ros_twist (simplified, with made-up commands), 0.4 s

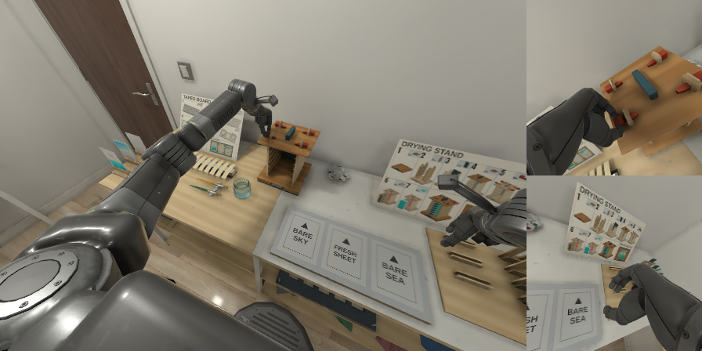R 417 -311 265, 0 0 -100, 83 -56 0, 34, tips 15 22 125, 23 71 125, 6 71 126, -10 40 66, -21 39 60. L 677 276 257, -3 -13 -99, -100 7 2, 6, tips 17 -31 124, 17 -58 125, 7 -45 63, -11 -43 56, -22 -42 51. Base. Head 23 46. Camera 67 31 670, 64 27 -72, 39 -92 0

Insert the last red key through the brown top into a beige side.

right_twist: {linear: {x: 0.000, y: 0.000, z: 0.000}, angular: {x: 0.00, y: 0.00, z: 0.00}}
right_gripper: {position: 0.034}
right_thumb: {thumb_x: 0.000, thumb_y: 0.000, thumb_z: 0.000}
right_index: {index_x: 0.000, index_y: 0.000, index_z: 0.000}
right_middle: {middle_x: 0.000, middle_y: 0.000, middle_z: 0.000}
right_ring: {ring_x: 0.000, ring_y: 0.000, ring_z: 0.000}
right_little: {little_x: 0.000, little_y: 0.000, little_z: 0.000}
left_twist: {linear: {x: -0.002, y: -0.027, z: 0.002}, angular: {x: 0.00, y: 0.00, z: 0.00}}
left_gripper: {position: 0.000}
left_thumb: {thumb_x: 0.000, thumb_y: 0.000, thumb_z: 0.000}
left_index: {index_x: 0.000, index_y: 0.000, index_z: 0.000}
left_middle: {middle_x: 0.000, middle_y: 0.000, middle_z: 0.000}
left_ring: {ring_x: 0.000, ring_y: 0.000, ring_z: 0.000}
left_little: {little_x: 0.000, little_y: 0.000, little_z: 0.000}
cmd_vel: {linear: {x: 0.000, y: 0.000}, angular: {z: 0.000}}
head: {pan: 0.00, tilt: 0.00}
